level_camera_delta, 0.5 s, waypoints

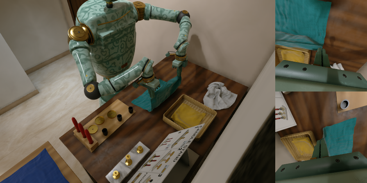R 68 739 679, 19 98 -9, -72 20 67, 2. L 261 759 889, 7 99 -9, 67 3 74, 2. Base. Camera 897, -2 72 69, 100 2 0

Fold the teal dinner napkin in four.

R470540518491501494498 L471534520503500512498
